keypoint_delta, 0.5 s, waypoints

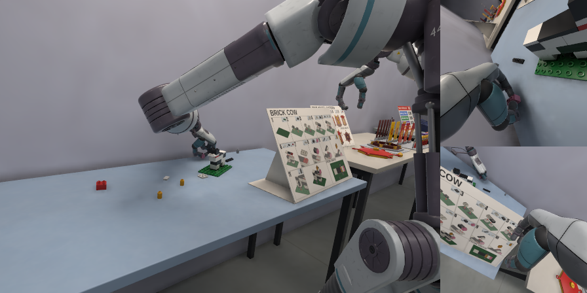R 582 56 1187, 15 98 -16, -64 22 74, 45, tips 21 26 153, 30 90 155, 5 91 154. L -57 379 1310, -18 93 32, -87 1 -50, 3, tips 24 -40 132, 27 -71 135, 9 -55 81. Base. Camera 394, 2 24 97, 100 -9 0

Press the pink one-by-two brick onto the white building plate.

R500500499503498498497500504t500500500i500500500m500500500 L457497436518502508513502498t500495498i501507497m500499498
